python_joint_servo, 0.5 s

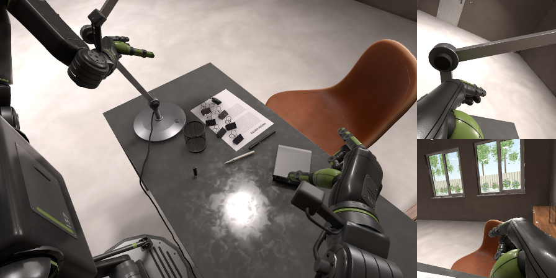R joints 40 54 -6 107 -96 58 -145, 533 -253 400, 28 75 -60, 92 -4 39, 72, tips 15 -12 123, 16 105 124, 6 44 75, -10 40 68, -21 39 60. L joints 146 39 -135 139 -112 108 27, 431 302 394, 87 19 -46, 21 -98 0, 96, tips 15 12 123, 21 -106 124, 4 -101 125, -12 -105 122, -28 -104 102. Torso joints 388. Camera 247 -363 774, 32 54 -78, 82 -57 -7
right.servo_j([0.691, 0.948, -0.105, 1.868, -1.683, 1.009, -2.534])
right.gripper.move(0.072)
right.move_thumb(0.015, -0.012, 0.123)
right.move_index(0.016, 0.105, 0.124)
right.move_middle(0.006, 0.044, 0.075)
right.move_ring(-0.010, 0.040, 0.068)
right.move_little(-0.021, 0.039, 0.060)
left.servo_j([2.555, 0.678, -2.357, 2.429, -1.962, 1.881, 0.468])
left.gripper.move(0.096)
left.move_thumb(0.015, 0.012, 0.123)
left.move_index(0.021, -0.106, 0.124)
left.move_middle(0.004, -0.101, 0.125)
left.move_ring(-0.012, -0.105, 0.122)
left.move_little(-0.028, -0.104, 0.102)
torso.move(0.388)

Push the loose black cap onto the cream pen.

right.move_index(0.016, 0.106, 0.124)
right.move_ring(-0.010, 0.040, 0.066)
right.move_little(-0.021, 0.039, 0.059)
left.gripper.move(0.072)
left.move_index(0.016, -0.106, 0.124)
left.move_middle(0.006, -0.044, 0.079)
left.move_ring(-0.010, -0.039, 0.070)
left.move_little(-0.021, -0.039, 0.061)
